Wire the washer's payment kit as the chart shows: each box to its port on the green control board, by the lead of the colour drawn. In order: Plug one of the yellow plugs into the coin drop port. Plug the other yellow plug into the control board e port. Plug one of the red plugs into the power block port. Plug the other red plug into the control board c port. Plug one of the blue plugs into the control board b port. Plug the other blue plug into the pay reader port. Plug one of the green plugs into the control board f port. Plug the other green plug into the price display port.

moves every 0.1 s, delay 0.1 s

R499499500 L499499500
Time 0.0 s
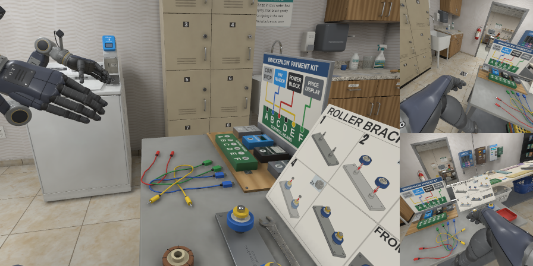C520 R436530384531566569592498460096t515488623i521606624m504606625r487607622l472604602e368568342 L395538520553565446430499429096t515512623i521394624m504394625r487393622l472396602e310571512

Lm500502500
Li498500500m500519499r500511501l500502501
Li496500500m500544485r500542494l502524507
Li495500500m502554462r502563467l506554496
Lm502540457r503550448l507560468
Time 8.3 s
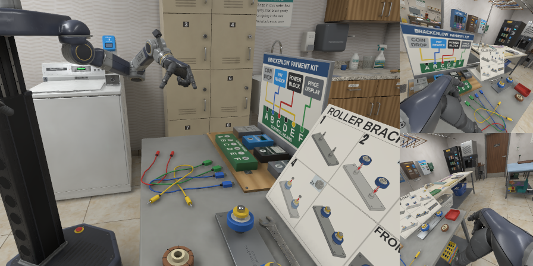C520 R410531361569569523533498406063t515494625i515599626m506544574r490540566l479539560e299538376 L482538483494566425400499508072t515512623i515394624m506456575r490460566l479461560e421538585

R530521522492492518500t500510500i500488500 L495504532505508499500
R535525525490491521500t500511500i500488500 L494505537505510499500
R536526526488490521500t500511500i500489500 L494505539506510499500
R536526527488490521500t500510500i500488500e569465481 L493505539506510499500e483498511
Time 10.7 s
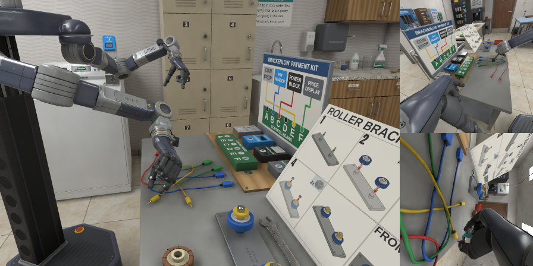C520 R471594404457568441581500441013t515527624i515566625m506544574r490541566l478539560e411525410 L472550552470588463423500563072t515512623i515394624m506456575r490460566l479461560e398536598

hold
hold
R498499499 L498498499
L497498499
R498499499
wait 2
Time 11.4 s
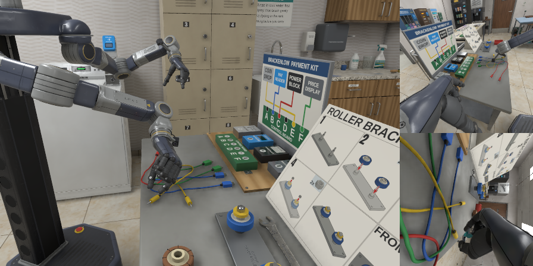C520 R471594404457568441581500441013t515527624i515566625m506544574r490541566l478539560e411525410 L472550552470588463422500563072t515512623i515394624m506456575r490460566l479461560e398536598

R499505500498499500500
R499511500496499499500
R498513500495499499500
R498512500
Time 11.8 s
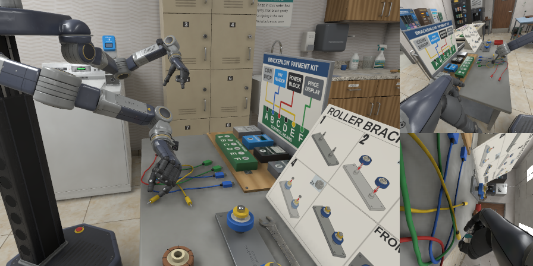C520 R471597404458566438581497442013t515527624i515566625m506544574r490541566l478539560e412527412 L472550552470588463422500563072t515512623i515394624m506456575r490460566l479461560e398536598

R499511500
R499509500
hold
R498503499500500500500
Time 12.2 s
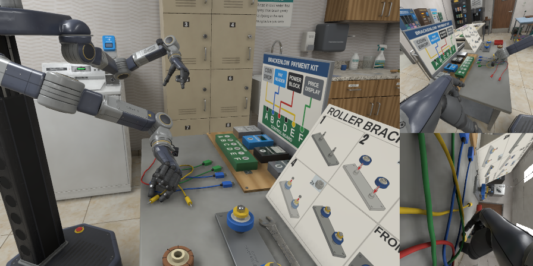C520 R471601405458565437581496442012t513527624i515566625m506544574r490541566l478539560e411531415 L472550552470588463422500563072t515512623i515394624m506456575r490460566l479461560e398536598

Rt503500501
R498502498500500500500t504500501
Rt504502500i500498500
Rt503506500i500496500
Ri500496500
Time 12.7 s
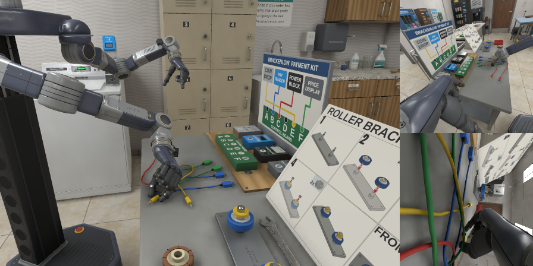C520 R471601405458564436581496442012t512527624i515566625m506544574r490541566l478539560e411531416 L472550552470588463422500563072t515512623i515394624m506456575r490460566l479461560e398536598

Ri501495500
Rt503506500i501494500
Ri501494500
Rt502505500i501493500
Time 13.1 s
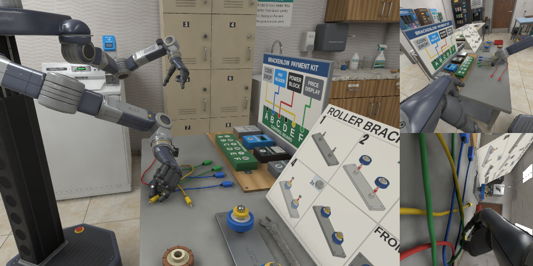C520 R471601404458564436581495442006t513532625i515563626m506544574r490541566l478539560e411531415 L472550552470588463422500563072t515512623i515394624m506456575r490460566l479461560e398536598

Rt502506500i501492499
R497503500t502506500i501490499
Rt502502499i501492498
Rt502507497i502488496m500500499r500500499l500500499
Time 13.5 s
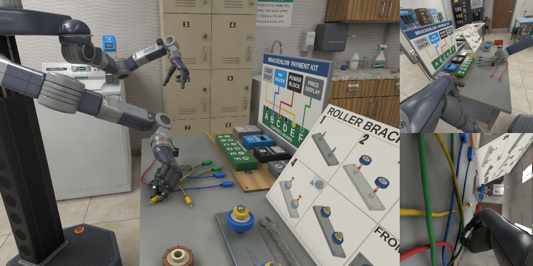C520 R471600404458564436581495442001t513537625i515561627m506544574r490541566l478539560e411531415 L472550552470588463422500563072t515512623i515394624m506456575r490460566l479461560e398536598

Rt503512496i503483494m500500497r500500497l501500497
Rt503515495i503481493
Rm500500497r500500497l501501497
Ri503480493m500500497r500500497l501500497
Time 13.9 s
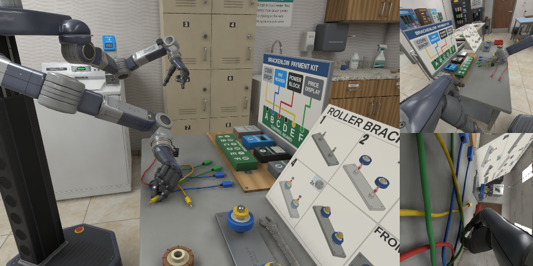C520 R471600404458564436581495442000t514538624i515560627m506544572r490540564l479539557e411531415 L472550552470588463423500563072t515512623i515394624m506456575r490460566l479461560e398536598

Rm500500497l500500498
Rm500500497r500500497l500500498
hold
R496502500m500500497r500500497l500501498
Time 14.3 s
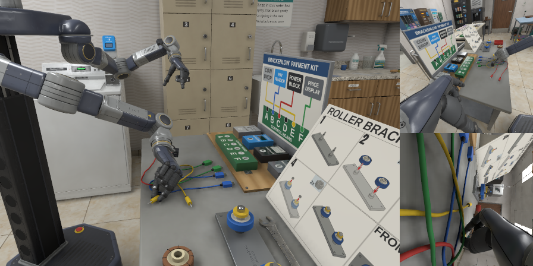C520 R471601404458564436581495442000t514538624i515559627m506544568r490540560l479540554e411531415 L472550552470588463422500563072t515512623i515394624m506456575r490460566l479461560e398536598

R496500500
R496496500502500500500m500500497r499501498l500501498
R496491500503500498500
R496485499506500496500t501511496i502486495m500501498r500501499l500501499e499485481
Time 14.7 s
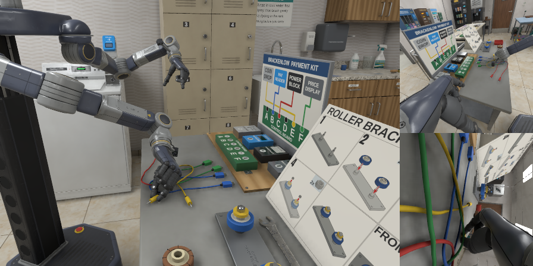C520 R471600405458565436582496442000t514537624i516558627m506544565r490541558l479541552e411530414 L472550552470588463422500563072t515512623i515394624m506456575r490460566l479461560e398536598

R496481499509500493500t501507498i502491497r500501499e497481474
R497477500513500490500t501508498r500502500e493480468
R497475502517499489500t502510497m500500501l500500501
R496476509518497488500t502512496i501489496
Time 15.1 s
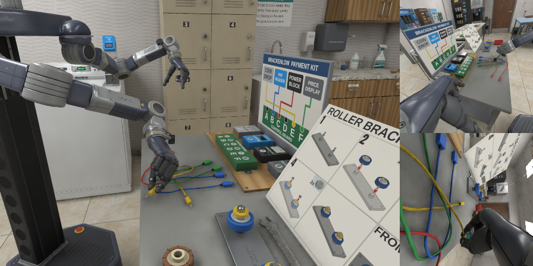C520 R470593405466577445581494442001t514535625i516558626m506545563r490542557l478542551e409523402 L472549552470588463422500563072t515512623i515394624m506456575r490460566l479461560e398536598

R494478518517495489500t502510497i501491497
R492479528516493490500t502511497i502489497l501500500
R490481536516491492500t502512496i502487496m500500499r500500499e490494484
R489483540515489493500t502514496i502485495l500500499e492496488
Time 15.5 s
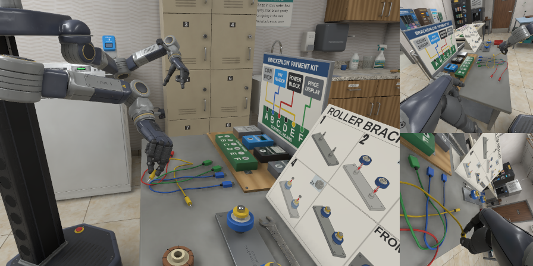C520 R469584414484592465584494447000t514536624i516558626m506545564r490543557l478542552e402518389 L472550552470588463422500563072t515512623i515394624m506456575r490460566l479461560e398536598

R488484541515489494500t502515495i502484494e492499489
R488483542515489495500t502517494i503483493m500500499e494501492
R489484542516489495500i503483494e495503494
R489484542516488496500t502514496i502485495e496505496
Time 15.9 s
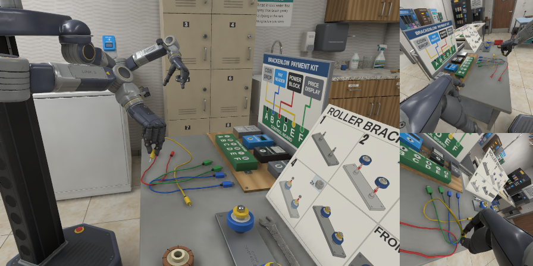C520 R465576433498599486592496461000t514536625i516557626m506545563r490543556l478542551e399516384 L472550552470588463422500563072t515512623i515394624m506456575r490460566l479461560e398536598

R489484542516488497500t502513496i502487495e497508498
R489484542516488497500t502508498i502491497e498508499
R490485542516488498500t502509497m500500501e499509500
R490485541516488499500r500500501l501500501e500510502
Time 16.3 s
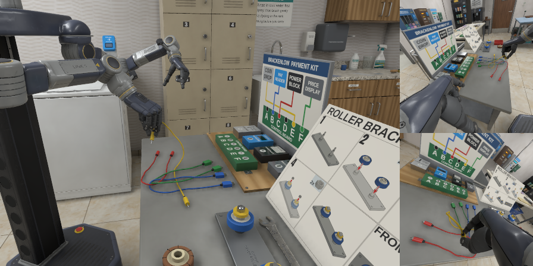C520 R461570453505599510597498477000t514536625i516558626m507545563r490543556l478542551e397519383 L472550552470588463423500563072t515512623i515394624m506456575r490460566l479461560e398536598

R490485541516488499500e500511502
R491487537515489500500t502510497m500499501
R493489531513491500500t502509497
R495491523509493500500
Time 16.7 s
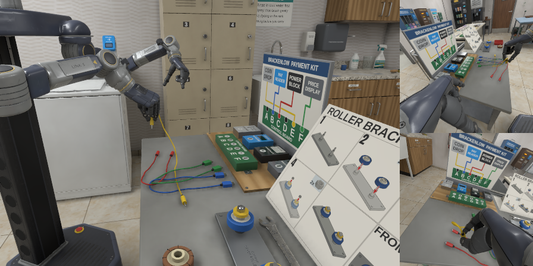C520 R458563471502594533600500494000t514536624i516558626m507545564r490543557l479542552e398523384 L472550552470588463422500563072t515512623i515394624m506456575r490460566l479461560e398536598

R496494515506495500500
R497497507t501509498m500500501
hold
R499499499501500500500
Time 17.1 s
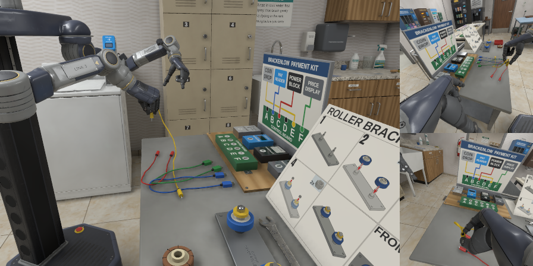C520 R457561479499591542600500502000t514536624i516558626m507544565r490543557l479542552e398526386 L472550552470588463422500563072t515512623i515394624m506456575r490460566l479461560e398536598

R499499499
hold
hold
R499500503 L499499502500499500500
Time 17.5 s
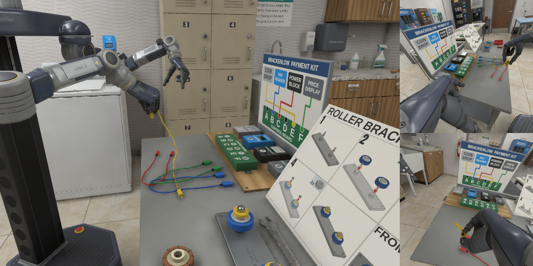C520 R457561479499591542600500502000t514536625i516558626m507544565r490543557l479542552e398526386 L472550552470588463422500563072t515512623i515394624m506456575r490460566l479461560e398536598

R500500507500499500500 L500499505500498500500
R502500513500498500500 L500499511500497500500
R503499519501497500500e511496515 L501499515500496500500
R504499524501496500500e513496519 L502499520500494500500
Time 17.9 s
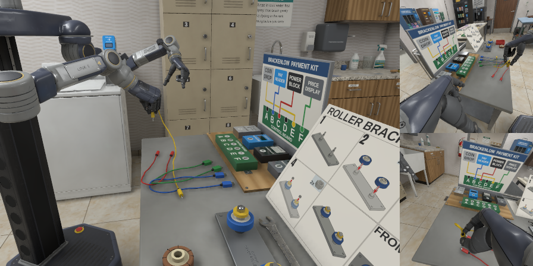C520 R458561483499591542600500503000t514536625i516558626m507544565r490543557l479542552e400527388 L472549554471588462421500561072t515512623i515394624m506456575r490460566l479461560e398536598

R505499527501496500500e513499521 L502499522501493500500
R506499529501495500500e513499523 L502499524501493500500
R506499529501495499500e513498525 L503499524500493499500
R506500529501496499500e512499526 L503499524500493499500
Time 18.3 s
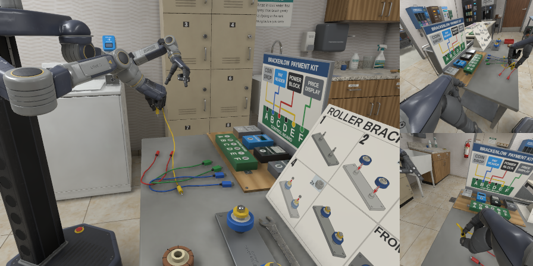C520 R461561494495590543600501510000t514536625i516558626m507544565r490543557l479542552e406525397 L474550564475588460415499553072t515512623i515394624m506456575r490460566l479461560e395535599

R506499529501496500500e510501525 L502499523500493500500
R505499525501496500500t502510497i500492498e508500522 L502499520500494500500
R503499520501497500500t502508498i501490497e506499518 L501499517500495500500
R502499514501498499500e504500513 L500499511
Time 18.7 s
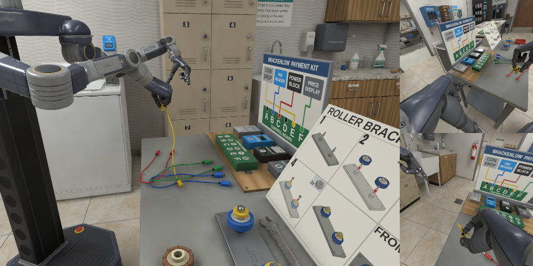C520 R464561507492590544599501516000t514536625i516558626m507544565r490543557l479542552e411525407 L476550574479588457410500544072t515512623i515394624m506456575r490460566l479461560e394534600

R501499509501498499500e503500510 L500499506501498500500
R500499504 L500499502
hold
hold
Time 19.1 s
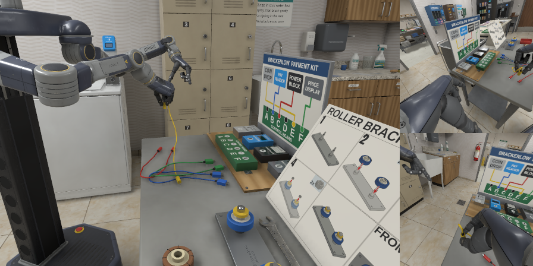C520 R465561512491589544598500519000t514536625i516558626m507544565r490543557l479542552e412525411 L477550578481588457409500541072t515512623i515394624m506456575r490460566l479461560e393533601

R499496496501501500500
R500491493
R502485489502501500500
R503479485504501501500
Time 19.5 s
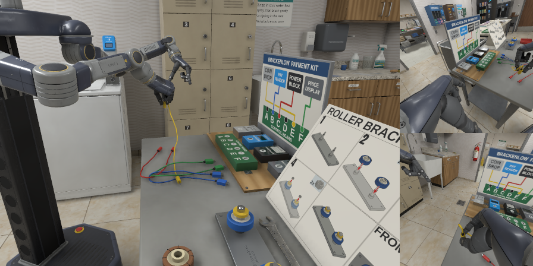C520 R465559510492589545598500518000t514536625i516558626m507544565r490543557l479542552e412524410 L477550578480588457409500541072t515512623i515394624m506456575r490460566l479461560e393533601

R504473481505502501500
R505469478505502501500e496490484
R506468477505502501500e496489485 L498499500
R506467477505502501500e495490485
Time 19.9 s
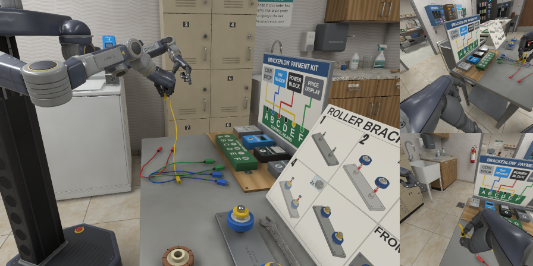C520 R468548503492586551599500516000t514536625i516558626m507544565r490543557l479542552e410522403 L477550578480588457409500541072t515512623i515394624m506456575r490460566l479461560e393533601

R505468478505503501500
R505468478505503501500
R505469478505502501500
R506471478505502500500
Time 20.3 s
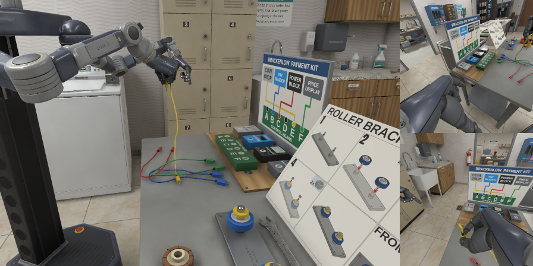C520 R470534494493581558599500511000t514536625i516558626m507544565r490543557l479542552e407518397 L477550578480588457409500541072t515512623i515394624m506456575r490460566l479461560e393533601

R505473478505502500500
R505475478505502501500e495493490
R505476479505502501500
R504476479505502500500
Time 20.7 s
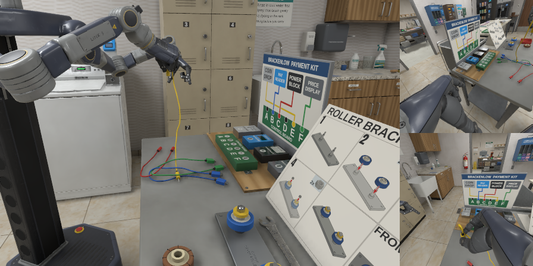C520 R473522484494577564600500508000t514536625i516558626m507544565r490543557l479542552e405516392 L477550578480588457409500541072t515512623i515394624m506456575r490460566l479461560e393533601

R504477480504501500500
R505477479504501500500
R504477480505502500500
R504477479505502500500
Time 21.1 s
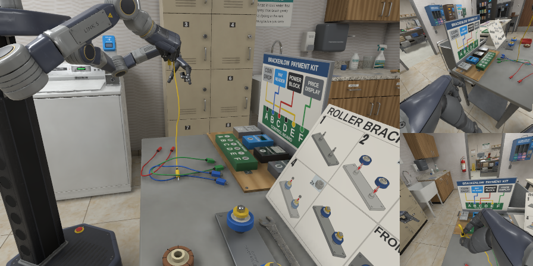C520 R476512476496572569600500506000t514536625i516558626m507544565r490543557l479542552e403514389 L477550578480588457409500541072t515512623i515394624m506456575r490460566l479461560e393533601

R504477479505502500500
R504478480504502501500e498492495
R503480483504501500500e499492497
R503483485503501500500e497495498
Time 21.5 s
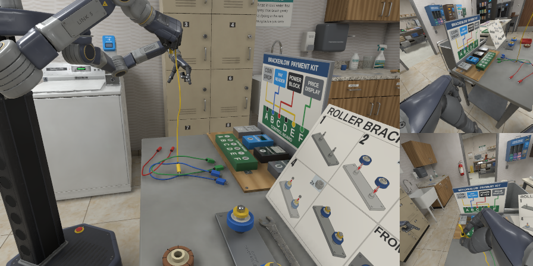C520 R478502467497567574600500503000t514536625i516558626m507544565r490543557l479542552e401512387 L477550578480588457409500541072t515512623i515394624m506456575r490460566l479461560e393533601

R502488489502501500500
R500491493502501500500
hold
hold
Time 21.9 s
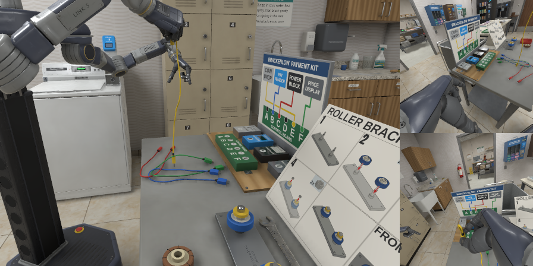C520 R480496462499564577600500502000t514536625i516558626m507544565r490543557l479542552e401510386 L477550578480588457409500541072t515512623i515394624m506456575r490460566l479461560e393533601

hold
hold
L499499499
R498499498 L499499498
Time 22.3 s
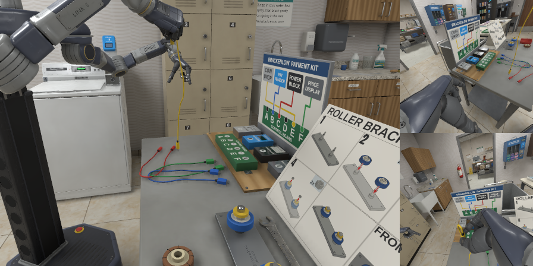C520 R480496462499564577600500501000t514536625i516558626m507544565r490543557l479542552e401510386 L477550578480588457409500541072t515512623i515394624m506456575r490460566l479461560e393533601

R497499496 L499499496 B501500502
R495499494500501500500 L499499495500501500500 B502501504
R495500493 L500499493 B502502506
R495500491500502500500 L501499492500502500500 B503502507
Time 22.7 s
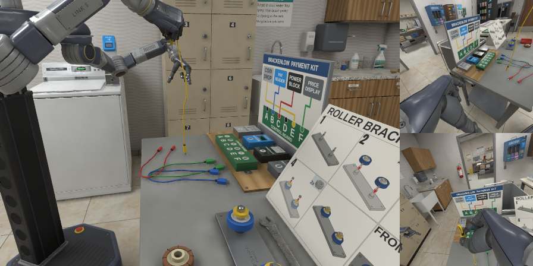C520 R479496462499564577600500502000t514536625i516558626m507544565r490543557l479542552e401510386 L477550578480588457409500541072t515512623i515394624m506456575r490460566l479461560e393534601

R492499490 L500499491 B504502509
R491498488500502500500 L500499489500502499500 B504502510
R491499486500502500500 L500499486500502499500 B505503512
R489499485500502500500 L500499485500503500500 B506503513
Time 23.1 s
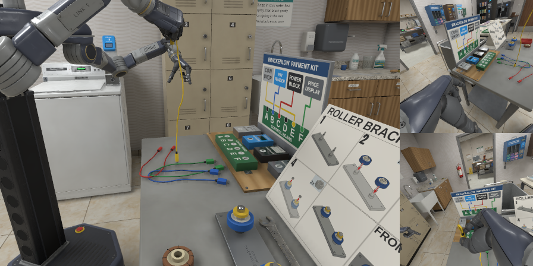C520 R479496462499564577600501501000t514536625i516558626m507544565r490543557l479542552e403511384 L477550578481588457409500541072t515512623i515394624m506456575r490460566l479461560e393534602

R488500484500503500500e489500487 L501500485500503500500 B506504515
R488500483500503500500 L502500482500503500500 B506504516
R487499482500503500500 L501499481500503500500e506499499 B507505517
R486499480500504500500 L502499481500504500500e506498499 B508505518
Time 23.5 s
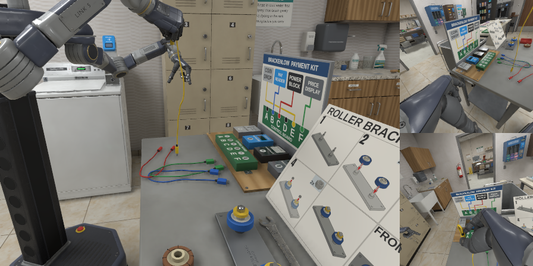C520 R479496462499564576600500501000t514536625i516558626m507544565r490543557l479542552e405512382 L477550578481588457409500541072t515512623i515394624m506456575r490460566l479461560e393535604

R486500478500504500500 L502498479500504500500e508501498 B508505519
R485500478500504500500 L502499478500504500500e508501498 B509505520
R484499477500504500500 L502499477500504500500e508501498 B509505521
R483499476500504500500 L502499477499504500500e509501498 B509505522
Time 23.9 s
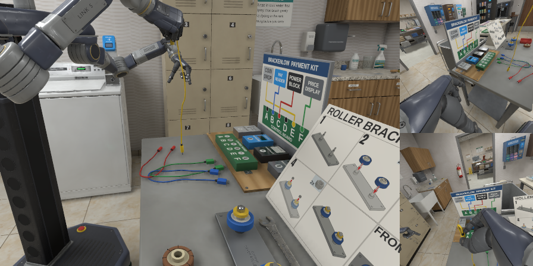C520 R479496462499564577600500501000t514536625i516558626m507544565r490543557l479542552e409514380 L477550578480588458409500541072t515512623i515394624m506456575r490460566l479461560e393535608

R483499475500504500500 L502499476500505500500e509502498 B509506523
R483499475500504500500 L502499475500505499500e510501498 B510506524
R483499475500504500500 L503499475500505499500 B510506524
R483500474500504500500 L503499475500504500500 B510506524
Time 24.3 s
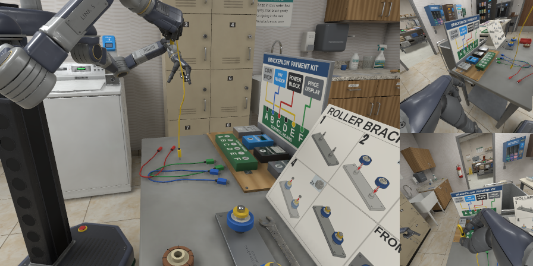C520 R479496462499564577600500501000t514536625i516558626m507544565r490543557l479542552e413516379 L477550578481588457409500541072t515512623i515394624m506456575r490460566l479461560e393536611

R482500474500504500500 L503499474500504500500 B510506524
R482499474500505500500 L503499474500505500500 B510506524
R482499474500505500500e479504486 L502499474500505500500 B510506524
R482500474500504500500e478504486 L502500475500505500500e510498499 B510506524
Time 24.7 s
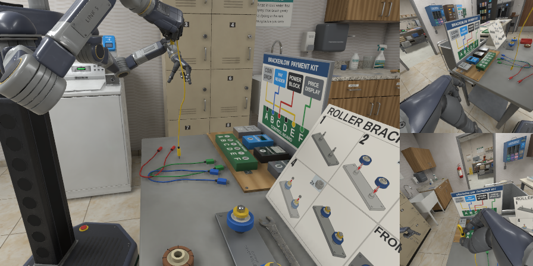C520 R480496462499564577600500501000t514536625i516558626m507544565r490543557l479542552e418520379 L477549578481588458409500541072t515512623i515394624m506456575r490460566l479461560e393536615

R483499475500504500500 L503500475499505500500 B510506524
R483499475500504500500 L503499475499504500500 B510506523
R483500475500504500500 L502499475500504500500 B510506523
R484499476500504500500 L502499476500505499500 B509506523
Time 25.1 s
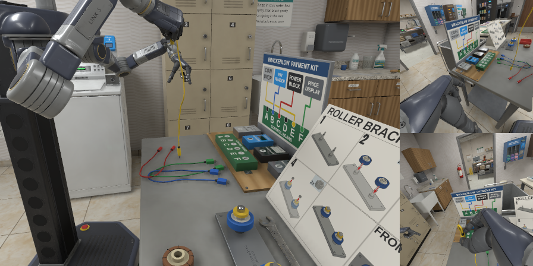C520 R479496462499564577600500502000t514536625i516558626m507544565r490543557l479542552e421522380 L477550578480588457409500541072t515512623i515394624m506456575r490460566l479461560e394536619

R485499477500504501500 L503499477500504499500 B509506522
R484499478500504500500 L502499479500504500500e510498499 B509505521
R485500479500504500500 L502500480500504500500e510496500 B508505520
R487500480499504500500 L502500480500504500500 B508505519
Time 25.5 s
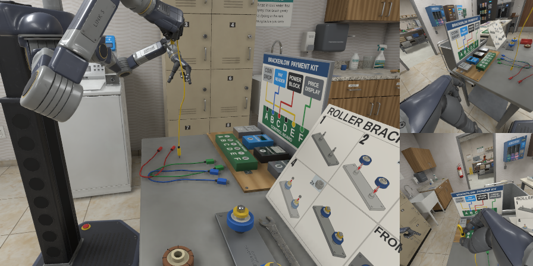C520 R480496462499564577600500502000t514536625i516558626m507544565r490543557l479542552e424525383 L477549578481588457409500541072t515512623i515394624m506456575r490460566l479461560e394537623

R487499480500503500500e483501493 L501499480500504500500 B507504518
R488499482500503500500 L502499483500503500500 B507504517
R488500483500503500500 L502499484500503500500 B507504515
R489500485500502500500 L501499485 B506504514
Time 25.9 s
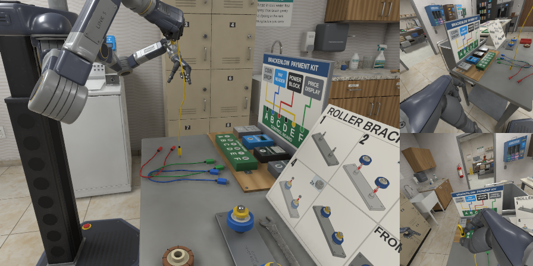C520 R480496462499564577600500502000t514536625i516558626m507544565r490543557l479542552e426527385 L477550578481588457409500541072t515512623i515394624m506456575r490460566l479461560e394536626

R491500487500502500500 L501500487500502500500 B505503513
R491499488500502500500 L500500489500502499500 B505503511
R492499489500502500500 L500499490500502499500 B504502509
R494500491 L501499491500502500500 B503502508
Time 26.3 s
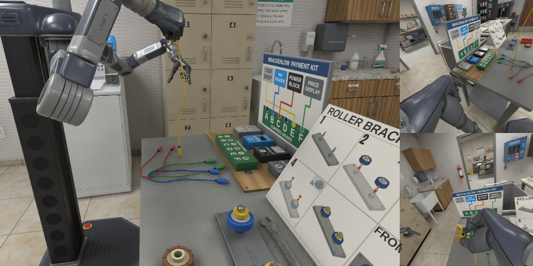C520 R480496463499564577600500502000t514536625i516558626m507544565r490543557l479542552e428529387 L477550578481588457408500540072t515512623i515394624m506456575r490460566l479461560e394536628

R495499493500501500500 L500499492 B503502507
R496499495 L500500495500501500500 B502501505
R497499497 L500500497 B501501504
R497500497
